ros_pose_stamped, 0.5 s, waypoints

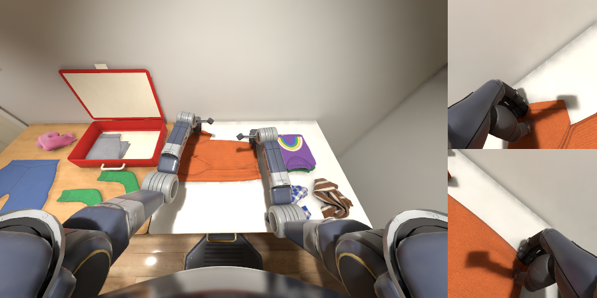R 602 -154 776, 0 0 -100, 100 0 0, 18, tips 15 29 124, 21 63 125, 4 61 125, -12 62 122, -28 64 109. L 695 148 776, 1 0 -100, -100 0 -1, 16, tips 15 -30 124, 21 -61 126, 4 -60 126, -12 -60 122, -27 -65 110. Base. Head 0 54. Camera 106 0 1430, 58 0 -81, 0 -100 0
right_pose: {position: {x: 0.6016, y: -0.1541, z: 0.7759}, orientation: {x: 0.705, y: 0.709, z: -0.001, w: 0.002}}
right_gripper: {position: 0.0180}
right_thumb: {thumb_x: 0.0150, thumb_y: 0.0292, thumb_z: 0.1242}
right_index: {index_x: 0.0210, index_y: 0.0631, index_z: 0.1253}
right_middle: {middle_x: 0.0042, middle_y: 0.0611, middle_z: 0.1252}
right_ring: {ring_x: -0.0125, ring_y: 0.0618, ring_z: 0.1216}
right_little: {little_x: -0.0276, little_y: 0.0638, little_z: 0.1093}
left_pose: {position: {x: 0.6953, y: 0.1476, z: 0.7765}, orientation: {x: -0.709, y: 0.705, z: -0.004, w: 0.003}}
left_gripper: {position: 0.0159}
left_thumb: {thumb_x: 0.0153, thumb_y: -0.0296, thumb_z: 0.1242}
left_index: {index_x: 0.0209, index_y: -0.0611, index_z: 0.1257}
left_middle: {middle_x: 0.0041, middle_y: -0.0598, middle_z: 0.1257}
left_ring: {ring_x: -0.0124, ring_y: -0.0597, ring_z: 0.1221}
left_little: {little_x: -0.0271, little_y: -0.0649, little_z: 0.1096}
base: {forward: 0.0000, left: 0.0000, turn_left: 0.000}
head: {pan: 0.001, tilt: 0.950}

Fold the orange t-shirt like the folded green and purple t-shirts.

right_pose: {position: {x: 0.5960, y: -0.1541, z: 0.7733}, orientation: {x: 0.705, y: 0.709, z: -0.002, w: 0.000}}
right_gripper: {position: 0.0018}
right_thumb: {thumb_x: 0.0151, thumb_y: 0.0370, thumb_z: 0.1244}
right_index: {index_x: 0.0210, index_y: 0.0537, index_z: 0.1254}
right_middle: {middle_x: 0.0042, middle_y: 0.0516, middle_z: 0.1252}
right_ring: {ring_x: -0.0125, ring_y: 0.0522, ring_z: 0.1217}
right_little: {little_x: -0.0276, little_y: 0.0541, little_z: 0.1093}
left_pose: {position: {x: 0.6896, y: 0.1484, z: 0.7743}, orientation: {x: -0.709, y: 0.706, z: -0.001, w: 0.001}}
left_gripper: {position: 0.0000}
left_thumb: {thumb_x: 0.0150, thumb_y: -0.0367, thumb_z: 0.1243}
left_index: {index_x: 0.0209, index_y: -0.0514, index_z: 0.1256}
left_middle: {middle_x: 0.0041, middle_y: -0.0494, middle_z: 0.1250}
left_ring: {ring_x: -0.0124, ring_y: -0.0481, ring_z: 0.1220}
left_little: {little_x: -0.0271, little_y: -0.0533, little_z: 0.1097}
head: {pan: 0.003, tilt: 0.950}
